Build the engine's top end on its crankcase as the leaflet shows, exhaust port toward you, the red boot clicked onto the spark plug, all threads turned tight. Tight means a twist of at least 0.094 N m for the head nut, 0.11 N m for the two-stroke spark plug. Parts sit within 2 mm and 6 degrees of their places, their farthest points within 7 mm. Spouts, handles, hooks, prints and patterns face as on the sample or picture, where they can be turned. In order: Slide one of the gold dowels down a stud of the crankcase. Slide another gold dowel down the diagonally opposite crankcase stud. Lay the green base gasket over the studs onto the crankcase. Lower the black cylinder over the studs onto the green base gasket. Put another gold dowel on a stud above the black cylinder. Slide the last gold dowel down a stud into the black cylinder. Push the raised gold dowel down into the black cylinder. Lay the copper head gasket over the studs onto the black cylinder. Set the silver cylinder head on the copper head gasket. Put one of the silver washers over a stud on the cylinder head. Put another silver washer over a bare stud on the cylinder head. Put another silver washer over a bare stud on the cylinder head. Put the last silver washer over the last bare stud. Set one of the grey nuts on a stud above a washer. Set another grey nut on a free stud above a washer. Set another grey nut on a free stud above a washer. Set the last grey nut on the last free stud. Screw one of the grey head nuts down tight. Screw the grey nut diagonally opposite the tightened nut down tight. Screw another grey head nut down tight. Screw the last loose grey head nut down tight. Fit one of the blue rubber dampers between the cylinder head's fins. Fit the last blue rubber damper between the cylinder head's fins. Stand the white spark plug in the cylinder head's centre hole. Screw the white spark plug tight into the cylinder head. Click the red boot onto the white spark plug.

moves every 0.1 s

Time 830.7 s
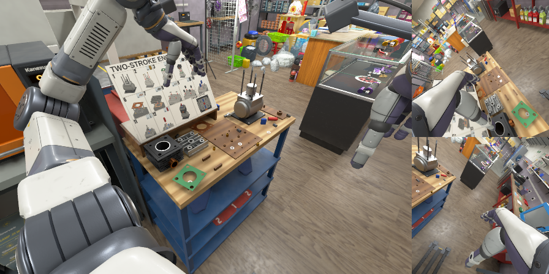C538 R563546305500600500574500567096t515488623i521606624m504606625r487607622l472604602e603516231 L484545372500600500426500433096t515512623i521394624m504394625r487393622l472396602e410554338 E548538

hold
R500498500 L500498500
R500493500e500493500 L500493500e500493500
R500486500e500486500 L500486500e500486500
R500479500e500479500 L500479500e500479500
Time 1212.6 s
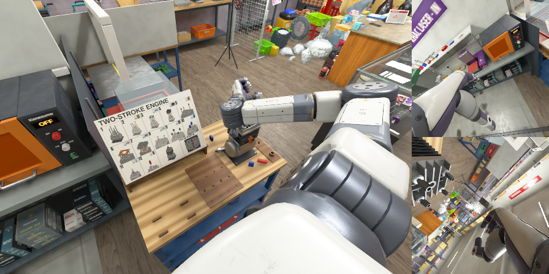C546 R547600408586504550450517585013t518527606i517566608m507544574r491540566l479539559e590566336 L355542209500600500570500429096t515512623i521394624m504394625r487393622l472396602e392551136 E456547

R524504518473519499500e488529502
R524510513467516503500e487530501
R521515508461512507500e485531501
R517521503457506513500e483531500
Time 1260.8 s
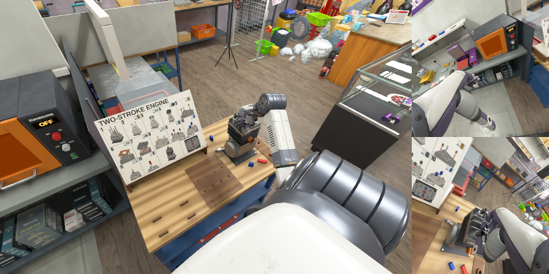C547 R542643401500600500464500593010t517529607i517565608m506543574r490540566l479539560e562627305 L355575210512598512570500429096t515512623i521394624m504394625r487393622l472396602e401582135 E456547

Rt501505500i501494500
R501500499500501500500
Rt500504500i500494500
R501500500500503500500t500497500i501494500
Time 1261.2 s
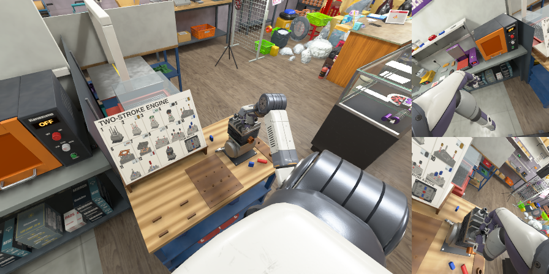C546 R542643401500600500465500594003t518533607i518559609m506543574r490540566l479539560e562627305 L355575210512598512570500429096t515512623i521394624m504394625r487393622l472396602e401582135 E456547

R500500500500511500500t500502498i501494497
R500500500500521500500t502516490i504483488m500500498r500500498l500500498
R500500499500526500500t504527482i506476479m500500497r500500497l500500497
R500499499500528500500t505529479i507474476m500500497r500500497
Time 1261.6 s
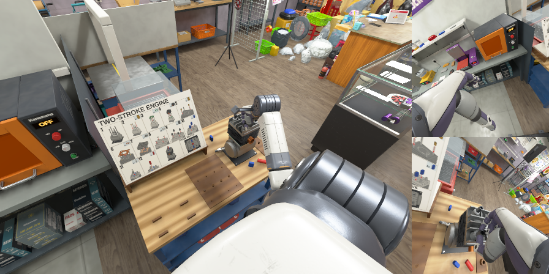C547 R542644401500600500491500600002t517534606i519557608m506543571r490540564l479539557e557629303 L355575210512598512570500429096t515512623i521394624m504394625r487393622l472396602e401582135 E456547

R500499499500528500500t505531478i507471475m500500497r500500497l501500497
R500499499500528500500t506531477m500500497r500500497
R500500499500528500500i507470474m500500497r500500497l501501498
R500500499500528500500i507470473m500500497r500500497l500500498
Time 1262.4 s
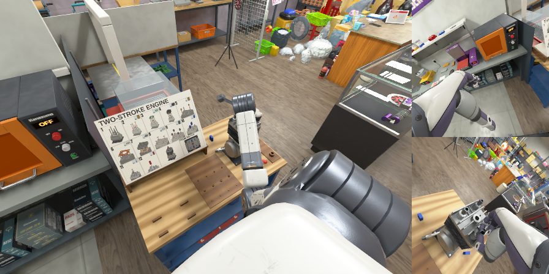C547 R542643400500600500560500580000t516536606i519559609m506543564r491541557l479540552e537631305 L355575210512598512570500429096t515512623i521394624m504394625r487393622l472396602e401582135 E456547

R500500499500521500500m500501498r499501499l500501499
R500500500500492500500
hold
Rm500501500r500502499l500501499
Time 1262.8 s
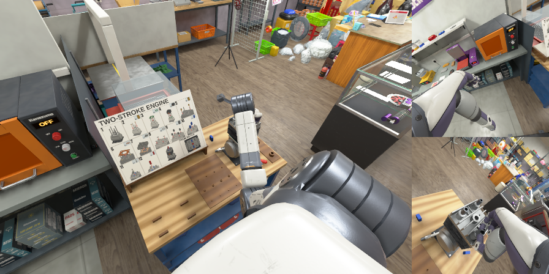C546 R542643400500600501559499581001t517536606i519559609m506544563r490541557l478540552e536631305 L355575210512598512570500429096t515512623i521394624m504394625r487393622l472396602e401582135 E456547

hold
hold
R500500500500514500500
R500500500500526500500
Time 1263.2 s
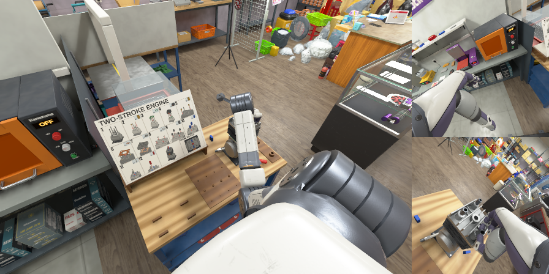C546 R542643400500600501566499575001t516536606i519559609m506545563r490543556l478541551e535631306 L355575210512598512570500429096t515512623i521394624m504394625r487393622l472396602e401582135 E456547

R500500500500523500500
R500500499499511500500
hold
hold
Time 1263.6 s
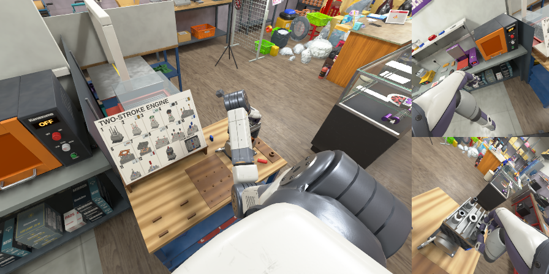C547 R542643400501600501576499565001t515536606i519559609m506545563r490543556l478541551e530630308 L355575210512598512570500429096t515512623i521394624m504394625r487393622l472396602e401582135 E456547

hold
Rt504516489i503481488
Rt499500500i500499500
R500500499500501501500t500498500i500502500
Rt500496500i499505500
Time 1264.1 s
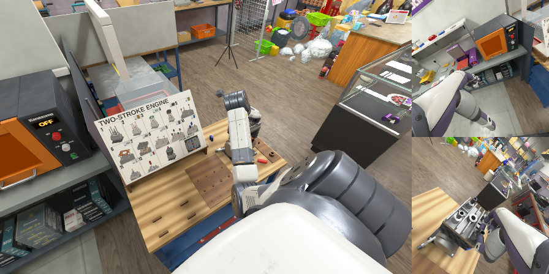C547 R542643400500600501576499565003t515534607i519559609m506545563r490543556l478541551e530629308 L355575210512598512570500429096t515512623i521394624m504394625r487393622l472396602e401582135 E456547

Rt501492500i499508499m500499503r500499502l500499501
Rt502493500i499506499m500499507r500497503l501498505
R500500501t502497500i499503499m500498507r500499505l500499504
Ri499500500m500500506r500499503l500499503
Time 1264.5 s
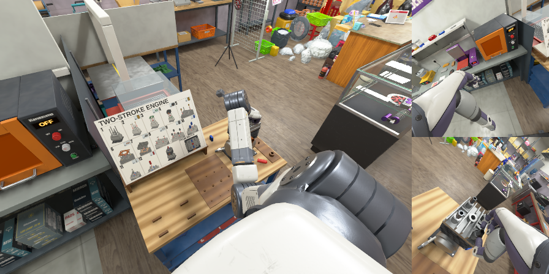C546 R542643400500600501577500564013t516527606i518566608m506544568r490541558l478540554e530629308 L355575210512598512570500429096t515512623i521394624m504394625r487393622l472396602e401582135 E456547

R500497500m500500504r500500502l500500502
R500492500i500499500m500500503r500499505
R500489500m500500502l501500502
R500488500r500500504
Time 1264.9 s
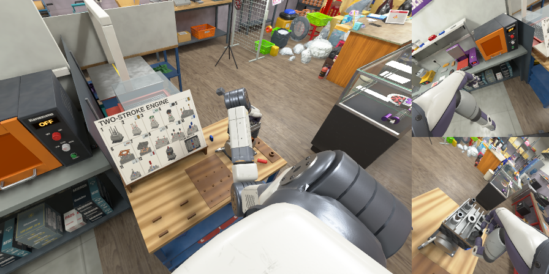C546 R542641400500600501577500564012t517528606i517566608m506543573r490540564l478539557e530629309 L355575210512598512570500429096t515512623i521394624m504394625r487393622l472396602e401582135 E456547

R500491500l500500502
Rr500500501l500500502
hold
hold
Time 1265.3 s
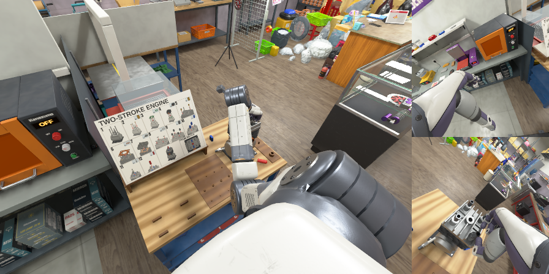C547 R542639400500600501577500564012t517528606i517566608m506544574r490540566l478539559e530629310 L355575210512598512570500429096t515512623i521394624m504394625r487393622l472396602e401582135 E456547

R500496500500499500500
R500492501500498500500
R500490503500493500500
R501493505500488500500e513499503
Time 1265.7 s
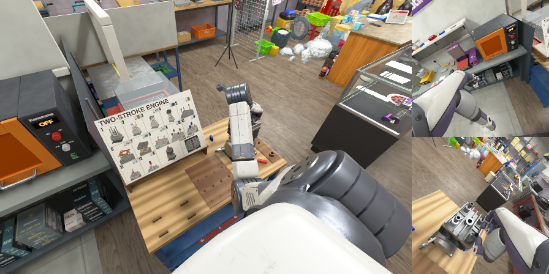C546 R542636401500600501573500569012t517528606i517566608m506544574r490540566l478539559e530628311 L355575210512598512570500429096t515512623i521394624m504394625r487393622l472396602e401582135 E456547

R502495508500480500500
R502496510500475500500
R502496511500471500500
R501497512500469500500
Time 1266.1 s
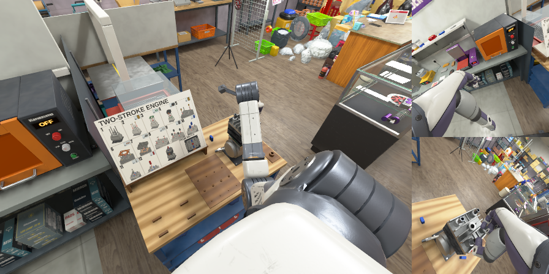C546 R542634405500600500546500589012t517528606i517566608m506544574r490540566l478539559e538628312 L355575210512598512570500429096t515512623i521394624m504394625r487393622l472396602e401582135 E456547

R502498512500468500500
R502499513500468500500
R502499513500469501500
R503500513500469501500
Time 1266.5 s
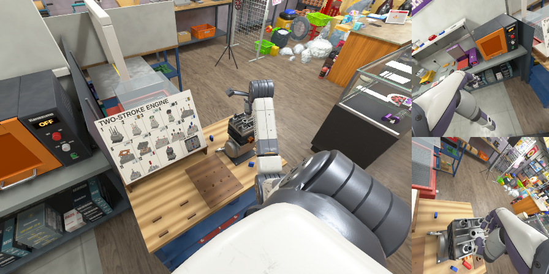C546 R543634410500600500506500600012t517528606i517566608m506544574r490540566l478539559e547626314 L355575210512598512570500429096t515512623i521394624m504394625r487393622l472396602e401582135 E456547

R503500513500469501500
R503500513500469500500
R502499512500469500500
R502499512501469500500
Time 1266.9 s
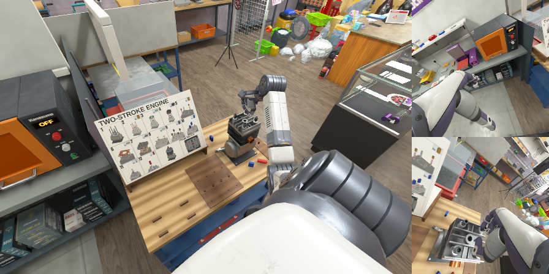C546 R544634414501600499465501594012t517528606i517566608m506544574r490540566l478539559e556621319 L355575210512598512570500429096t515512623i521394624m504394625r487393622l472396602e401582135 E456547

R502500512501468501500
R502500513500468501500
R502501512500469501500
R502502512500469500500
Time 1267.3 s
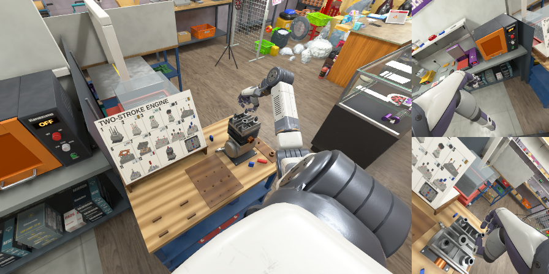C547 R545634419500600499430500572012t517528606i517566608m506544574r490540566l478539559e562612327 L355575210512598512570500429096t515512623i521394624m504394625r487393622l472396602e401582135 E456547

R503504511500469500500
R503505511500469500500
R503506510501472501500
R503506508501475501500
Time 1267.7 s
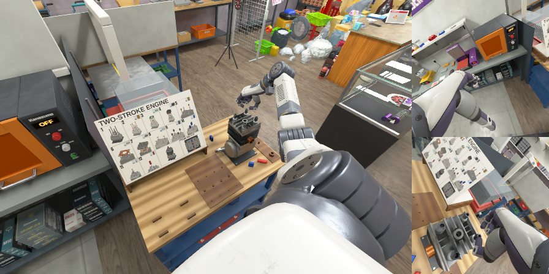C547 R546636423500600499410500543012t517528606i517566608m506544574r490540566l478539559e563601337 L355575210512598512570500429096t515512623i521394624m504394625r487393622l472396602e401582135 E456547

R503506506501480500500
R502506504500485500500
R501510503500491500500
R500514502
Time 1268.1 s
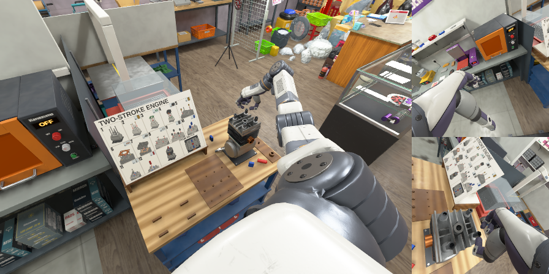C547 R546639425499600500403499523012t517528606i517566608m506544574r490540566l478539559e561592343 L355575210512598512570500429096t515512623i521394624m504394625r487393622l472396602e401582135 E456547

R500515500
R500512500
R500507500
R500503500
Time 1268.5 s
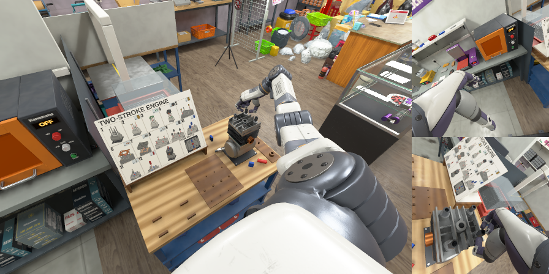C547 R546643425499600500402500522012t517528606i517566608m506544574r490540566l478539559e560592344 L355575210512598512570500429096t515512623i521394624m504394625r487393622l472396602e401582135 E456547

R500501500500499500500
hold
hold
hold
R500499500501501500500t501505500i501495500
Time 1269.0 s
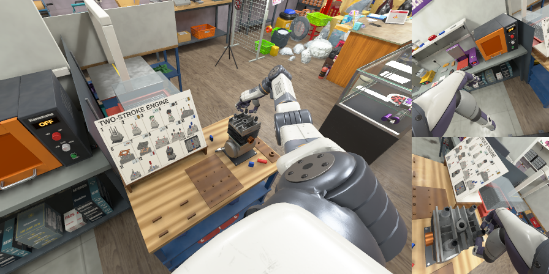C547 R546644425499600500402500521012t517528606i517566608m506544574r490540566l478539559e560591344 L355575210512598512570500429096t515512623i521394624m504394625r487393622l472396602e401582135 E456547

hold
R500500500500502500500t500504500i500495500
R500500501500504500500t500502500i500495500
R500500501500514500500i501495500
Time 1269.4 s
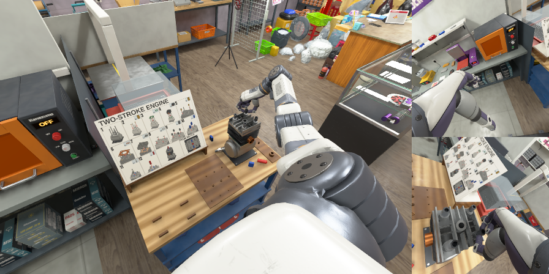C546 R546643425500600500403499524004t518533607i518560608m506544574r490540566l478539559e560593343 L355575210512598512570500429096t515512623i521394624m504394625r487393622l472396602e401582135 E456547

R500500500500527500500t500499500i501495500
R501501499499541500500t500504497i501494497r500500499e506544465
R502501498499551500500t502518489i503484488m500500497r500500497l501500498
R502501498500557500500t505529480i506476478
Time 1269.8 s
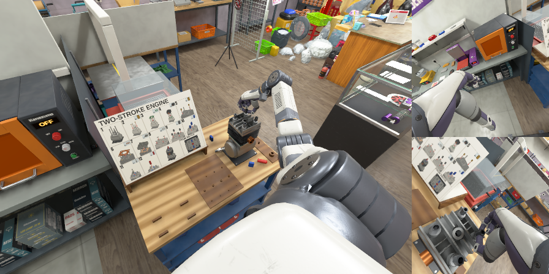C547 R546643425500600500418500558003t517533606i519557608m506544574r490540566l478539559e562607332 L355575210512598512570500429096t515512623i521394624m504394625r487393622l472396602e401582135 E456547

R501500498500558500500t505530478i507473475m500500497r500500497l501500497e485536469
R500500498500558500500t504531477i507471474m500500497r500500497
R499500498500558500500m500500497r500500497l501500498
R499500499500559499500m500500497r500500497l500500498
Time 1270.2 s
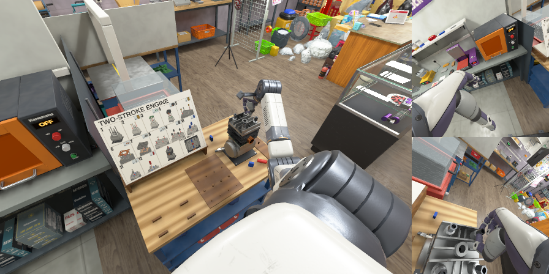C546 R547643424499600500490500599000t519536606i518559609m506544569r490540561l479539556e555619322 L355575210512598512571500429096t515512623i521394624m504394625r487393622l472396602e400582135 E456547

R499500499499559500500i508469473m500500497r500500497l500500498
R499501500499558500500
R499501500499559500500i508469472m500500497r500501497l500501498
R499501501499559499500
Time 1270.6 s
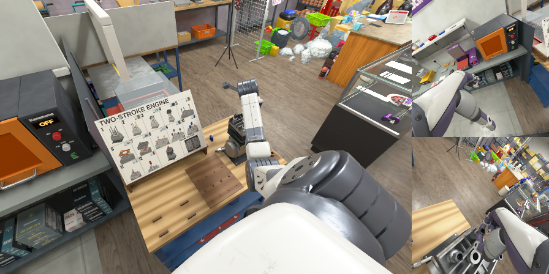C546 R547643424499600501562500578000t519536606i518559609m506544566r491540558l479540553e539620325 L355575210512598512570500429096t515512623i521394624m504394625r487393622l472396602e401582136 E456547

R499500501498558500500
R499500501498558500500m500501498r499501499l500501499
R499500501499557500500
R500500501499550499500
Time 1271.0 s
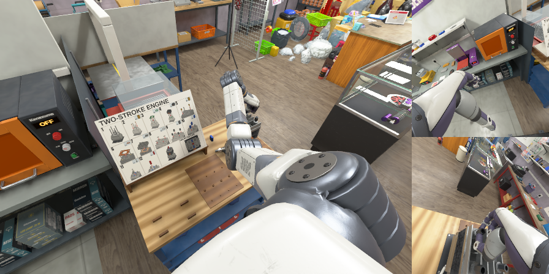C546 R547643423499600501597501523001t519536606i518559609m506544563r490541557l478541552e525608337 L355575210512598512570500429096t515512623i521394624m504394625r487393622l472396602e401582136 E456547

R500500501499540500500r500502499l500501499
R501500501499524500500
hold
hold
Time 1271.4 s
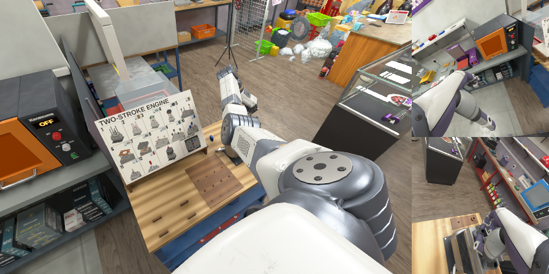C546 R547643423500600501597500477001t519536606i518559609m506545563r490543556l478542551e523595345 L355575210512598512570500429096t515512623i521394624m504394625r487393622l472396602e401582135 E456547

R502500501499500501500
hold
hold
hold
R501501500500500500500
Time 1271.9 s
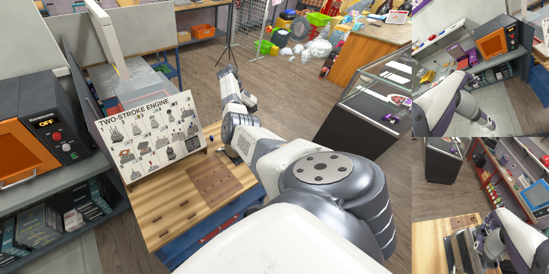C546 R546643423500600501597500477001t519536606i518559609m506545563r490543556l478542551e523594346 L355575210512598512570500429096t515512623i521394624m504394625r487393622l472396602e401582135 E456547

hold
hold
hold
R501500501499499501500t501519487i505478485
R502500501499496501500t500504498i501495498
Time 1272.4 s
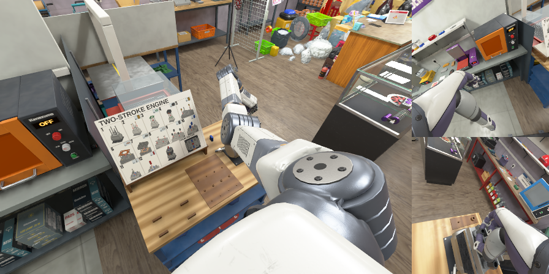C546 R546643423501600501597500476001t519536606i518559609m506545563r490543556l478542551e523595345 L355575210512598512570500429096t515512623i521394624m504394625r487393622l472396602e401582135 E456547

R502500501499486501500t500498500i500502500
R502500501499473500500t500496500i499504500
R502500501499458500500t500494500i499507500m500500502r500499501l500499501
R502500501500448500500m500499506r500499502
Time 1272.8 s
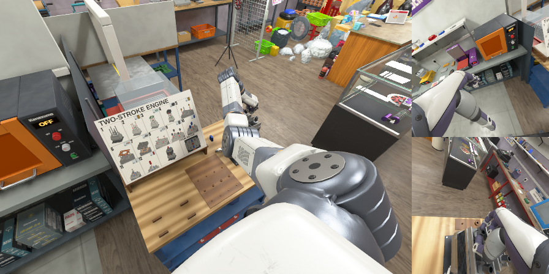C547 R547643423500600500600500499006t519532606i518562609m506545563r490543556l478542551e524605338 L355575210512598512570500429096t515512623i521394624m504394625r487393622l472396602e401582135 E456547

R501500500500442500500t499497500i500502499m500498507r500498506l500499504
R501499500500441500500t499500500m500499507r500499504l501497505
R500499501500442500500m500500505r500499506l501498506
R500500502501442501500m500501504r500499505e542516479
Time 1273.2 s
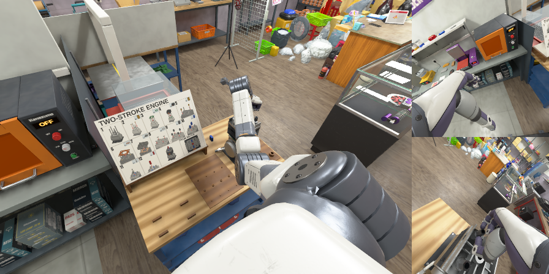C546 R547643424500600499574500567010t518529607i518565608m506543571r490541561l478539556e535619326 L355575210512598512570500429096t515512623i521394624m504394625r487393622l472396602e401582135 E456547

R500500502501442501500
R501499502501442501500r500500502l500500502
R501499502500441501500
R500499502500441501500
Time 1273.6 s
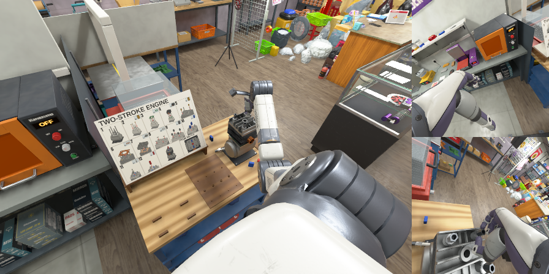C546 R547644424500600499497501600010t518529607i518565608m506544574r490540566l478539559e552619322 L355575210512598512570500429096t515512623i521394624m504394625r487393622l472396602e401582135 E456547

R499500502500442501500
R499500502500442501500
R499500501500442501500e514462533
R499499501500443502500
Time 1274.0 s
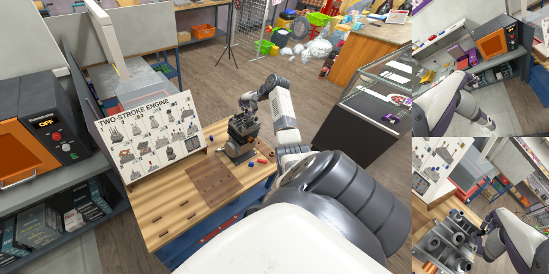C546 R547644425501600500435501576010t518529607i518565608m506544574r490540566l478539560e562609330 L355575210512598512570500429096t515512623i521394624m504394625r487393622l472396602e401582135 E456547

R499499501500450502500
R500498501500460501500
R500499499500476500500
R500499499
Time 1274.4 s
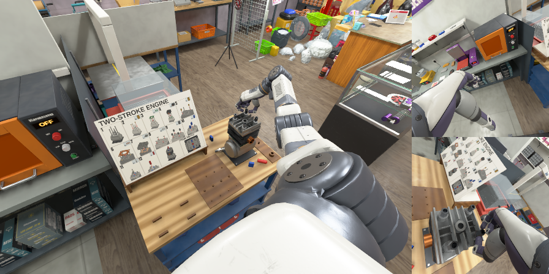C547 R546644425500600500403500523010t518529607i518565608m506544574r490540566l478539560e560592343 L355575210512598512570500429096t515512623i521394624m504394625r487393622l472396602e401582135 E456547

hold
hold
hold
Rt500505500i501495500
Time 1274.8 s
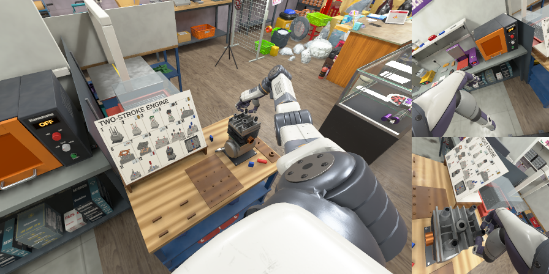C546 R546644425500600500402500521010t518529607i518565608m506544574r490540566l478539560e560591344 L355575210512598512570500429096t515512623i521394624m504394625r487393622l472396602e401582135 E456547

R500500500500501500500
R500500500500502500500i500495500
R500500500500504500500t500501500i500495500
R500500500500514500500t500497500i500495500
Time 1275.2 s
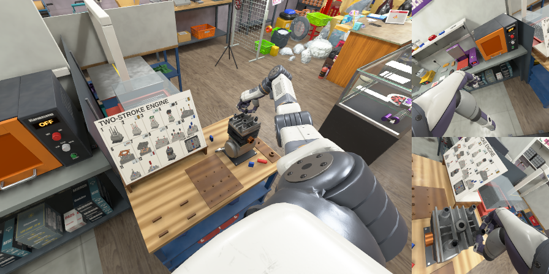C546 R546644425500600500403500524003t518533607i518559608m506544574r490540566l478539560e560592343 L355575210512598512570500429096t515512623i521394624m504394625r487393622l472396602e401582135 E456547

R500500500500526500500t500503497i501495497l501500499
R501501500500541500500t502518489i503485489m500500498r500500498l501501498
R502500499500551500500t504529481i506477480m500500497r500500497l501500497e502547461
R502500498500557500500t505530478i506474477m500500497r500500497l501500497
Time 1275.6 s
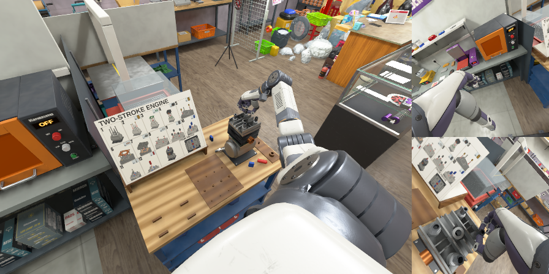C547 R547644425500600500424500565002t518534606i519558608m507544572r490541564l479539558e563607332 L355575210512598512570500429096t515512623i521394624m504394625r487393622l472396602e401582135 E456547

R501500498500558500500t504531477i506472476m500500497r500500497
R500500498500558500500i507471475m500500497r500500497l501500498e476529477
R500500499500559500500m500500497r500500497l500500498
R499500499500559500500t504529476i508470474m500500497r500500497l500500498
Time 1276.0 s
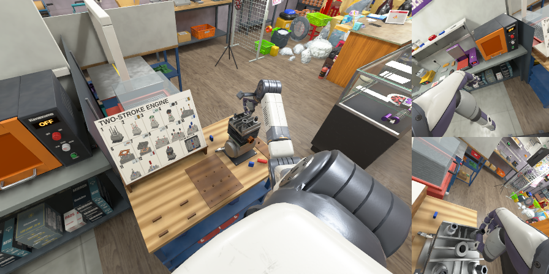C546 R547643424500600500480500598001t519536606i518559608m507544569r490540561l479539555e555619322 L355575210512598512571500429096t515512623i521394624m504394625r487393622l472396602e401582135 E456547

R499501500499558500500
R499501500499558500500i508470473m500500497r500501497l500501498
R499500500499558499500
R499500500499559499500m500500497
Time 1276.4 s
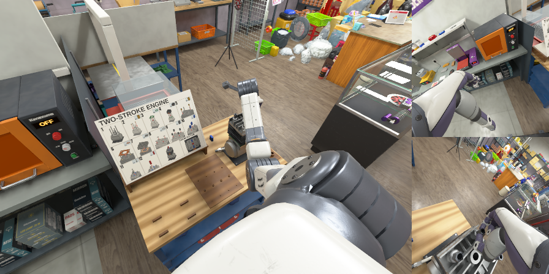C546 R547643424499600501562500579001t519536606i518559608m507544565r490541557l479540552e539620325 L355575210512598512570500429096t515512623i521394624m504394625r487393622l472396602e401582136 E456547

R499500501499559500500m500501498r499501499l500501499
R500500501499559500500
R500500501498557500500
R500500501498550500500r500501499l500501499
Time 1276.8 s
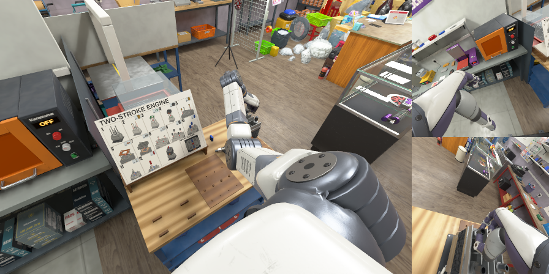C546 R547643424499600501597500523001t519536606i518559608m507545563r490542557l478541552e525607337 L355575210512598512570500429096t515512623i521394624m504394625r487393622l472396602e401582136 E456547

R500500501499539500500
R501500500499524500500
hold
hold
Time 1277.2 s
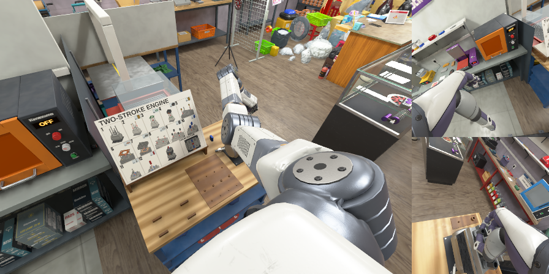C546 R546643423500600501597500477001t518536606i518559608m507545563r490542556l478542551e523595345 L355575210512598512570500429096t515512623i521394624m504394625r487393622l472396602e401582135 E456547

hold
R501500500500500500500
hold
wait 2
R501500500499499501500t503525481i507472478
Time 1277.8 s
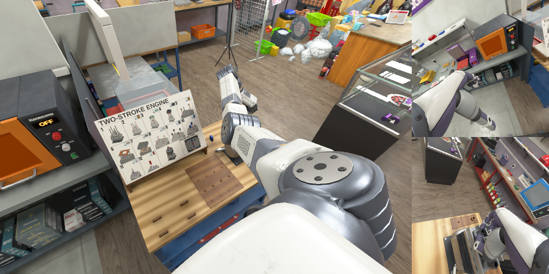C546 R546643423500600501597500477001t518536606i518559608m507545563r490542556l478542551e523595345 L355575210512598512570500429096t515512623i521394624m504394625r487393622l472396602e401582135 E456547

R502500500499496501500t501512493i503486492
R502500500499486500500t500499500i500501500
R502500501500473500500t500498500i500503500
R502500501500458500500t500496500i499506500
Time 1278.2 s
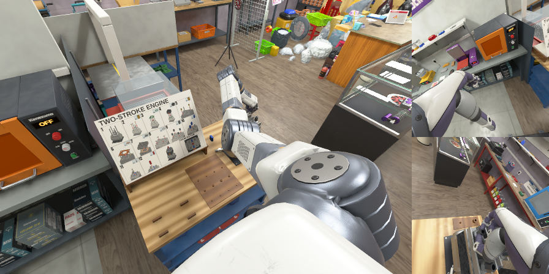C547 R547643423500600500600500493003t519534607i518560608m507545563r490542556l478542551e524601341 L355575210512598512570500429096t515512623i521394624m504394625r487393622l472396602e401582135 E456547

R502500501500448500500t499494500i499507500m500499504r500500503l500499503
R501500500500442500500t499494500i500503500m500499506r500499504
R501500500500441500500t499497499i500501499m500500506r500498507l501498506
R500500500500441500500t499500499m500500506l500499503
